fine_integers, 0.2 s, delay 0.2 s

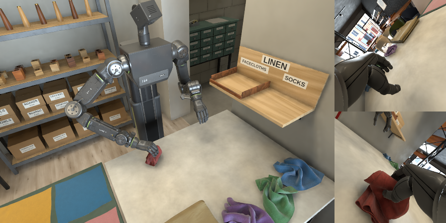R 381 -165 53, 31 36 -88, 58 67 47, 16, tips 14 26 104, 18 54 105, 4 54 105, -10 50 103, -23 50 92. L 402 134 171, 25 0 -97, -91 34 -24, 44, tips 12 -11 104, 18 -67 105, 4 -68 105, -11 -68 102, -23 -70 91. Base. Camera 1139 -428 907, -73 35 -58, 48 87 -8
38092,-16523,5320,10135,27130,6797,1553,1385,2573,10376,1752,5382,10535,368,5391,10517,-1045,5009,10303,-2313,5040,9166,40247,13372,17137,-16838,23898,-2147,4364,1232,-1128,10434,1779,-6742,10503,362,-6763,10495,-1063,-6804,10228,-2322,-6954,9127,0,0,0

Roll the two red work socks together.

37498,-17456,4595,9416,25765,9578,82,1366,3176,10224,1735,4940,10419,369,5307,10490,-1027,4843,10251,-2302,5031,9166,40225,13384,17143,-16835,23891,-2138,4394,1241,-1106,10434,1777,-6758,10504,365,-6773,10495,-1061,-6819,10230,-2319,-6968,9125,7,-3,-1
